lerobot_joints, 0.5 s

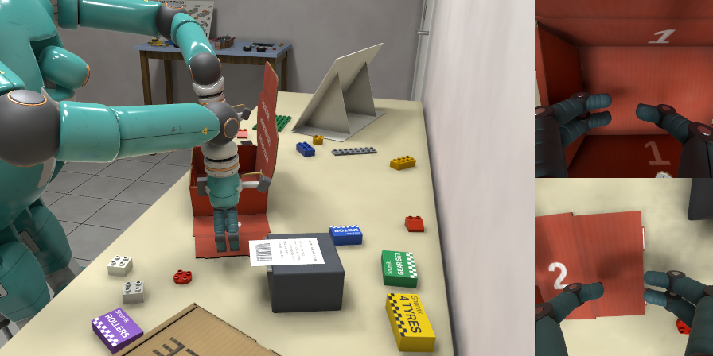R joints 60 61 -57 93 75 -77 133, 495 -276 23, 6 7 -100, 0 -100 -7, 43, tips 0 -30 129, 12 29 131, -12 29 131. L joints 89 33 -83 91 -107 74 -11, 489 21 54, 17 0 -98, -1 -100 0, 26, tips 0 22 129, 12 -21 130, -12 -21 131. Torso joints 472. Base. Camera 505 -1075 498, 7 91 -40, 100 -7 1
{"right_j1.pos": 60.1, "right_j2.pos": 61.1, "right_j3.pos": -57.2, "right_j4.pos": 92.8, "right_j5.pos": 75.4, "right_j6.pos": -76.5, "right_j7.pos": 132.5, "right_grip.pos": 34, "right_thumb_x.pos": 0.0, "right_thumb_y.pos": -30.4, "right_thumb_z.pos": 129.4, "right_index_x.pos": 11.5, "right_index_y.pos": 29.3, "right_index_z.pos": 130.7, "right_middle_x.pos": -11.5, "right_middle_y.pos": 29.4, "right_middle_z.pos": 130.6, "left_j1.pos": 88.8, "left_j2.pos": 33.4, "left_j3.pos": -83.5, "left_j4.pos": 91.0, "left_j5.pos": -107.5, "left_j6.pos": 74.5, "left_j7.pos": -11.3, "left_grip.pos": 20, "left_thumb_x.pos": 0.0, "left_thumb_y.pos": 21.7, "left_thumb_z.pos": 129.4, "left_index_x.pos": 11.5, "left_index_y.pos": -20.9, "left_index_z.pos": 130.2, "left_middle_x.pos": -11.5, "left_middle_y.pos": -21.0, "left_middle_z.pos": 130.9, "t1.pos": 471.9, "forward.pos": 0.0, "left.pos": 0.0, "turn_left.pos": 0.0}

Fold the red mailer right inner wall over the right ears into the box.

{"right_j1.pos": 59.1, "right_j2.pos": 59.2, "right_j3.pos": -59.4, "right_j4.pos": 90.0, "right_j5.pos": 74.0, "right_j6.pos": -73.5, "right_j7.pos": 131.8, "right_grip.pos": 34, "right_thumb_x.pos": 0.0, "right_thumb_y.pos": -30.1, "right_thumb_z.pos": 130.0, "right_index_x.pos": 11.5, "right_index_y.pos": 29.6, "right_index_z.pos": 130.8, "right_middle_x.pos": -11.5, "right_middle_y.pos": 29.5, "right_middle_z.pos": 130.9, "left_j1.pos": 83.8, "left_j2.pos": 29.8, "left_j3.pos": -86.3, "left_j4.pos": 85.2, "left_j5.pos": -111.8, "left_j6.pos": 69.4, "left_j7.pos": -12.6, "left_grip.pos": 20, "left_thumb_x.pos": 0.0, "left_thumb_y.pos": 22.0, "left_thumb_z.pos": 129.5, "left_index_x.pos": 11.5, "left_index_y.pos": -21.0, "left_index_z.pos": 130.2, "left_middle_x.pos": -11.5, "left_middle_y.pos": -20.8, "left_middle_z.pos": 130.7, "t1.pos": 472.1, "forward.pos": 0.0, "left.pos": 0.1, "turn_left.pos": 0.0}
